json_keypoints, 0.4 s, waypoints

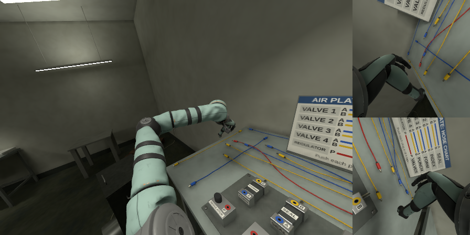R 588 63 145, 15 -34 -93, 91 40 0, 43, tips 13 1 102, 13 75 100, 5 37 62. L 494 598 157, -7 43 -90, -99 -17 0, 43, tips 13 -1 102, 13 -75 100, 5 -37 63. Base. Head 75 13. Camera 145 93 467, 20 94 -27, 94 -26 -22
{"right": {"points": [569.3, 103.5, 256.2, 559.1, 50.2, 144.6, 616.3, 75.5, 144.9], "thumb": [13.0, 0.7, 101.6], "index": [13.0, 75.3, 100.4], "middle": [5.1, 36.5, 62.4]}, "left": {"points": [503.0, 546.0, 265.4, 463.4, 592.4, 157.4, 525.0, 603.1, 157.5], "thumb": [13.0, -0.7, 101.6], "index": [13.0, -74.8, 100.4], "middle": [4.8, -36.8, 62.7]}, "base": [0.0, 0.0, 0.000], "head": [1.309, 0.222]}

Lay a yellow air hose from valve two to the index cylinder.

{"right": {"points": [564.9, 112.8, 163.0, 575.0, 45.3, 62.6, 609.0, 60.7, 62.6], "thumb": [14.1, 18.7, 90.2], "index": [14.1, 59.4, 91.4], "middle": [4.9, 36.4, 62.8]}, "left": {"points": [504.5, 535.4, 184.2, 471.8, 610.0, 94.0, 508.9, 616.7, 94.0], "thumb": [14.1, -18.8, 90.2], "index": [13.6, -60.8, 91.6], "middle": [4.8, -36.8, 62.6]}, "base": [0.0, 0.1, 0.000]}
